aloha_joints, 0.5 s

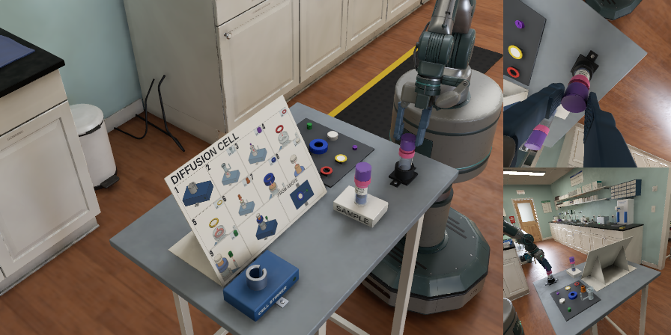R joints -25 0 135 -1 25 1, 405 177 131, 31 14 -94, -42 91 0, 38. Torso joints 131. Base. Camera 1532 933 1146, -46 -61 -64, -77 64 -5
[-0.445, -0.005, 2.365, -0.011, 0.437, 0.023, 0.42, 0.131, 0.000, 0.000, 0.000]

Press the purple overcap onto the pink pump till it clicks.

[-0.445, 0.012, 2.380, -0.012, 0.404, 0.024, 0.00, 0.131, 0.000, 0.000, 0.000]
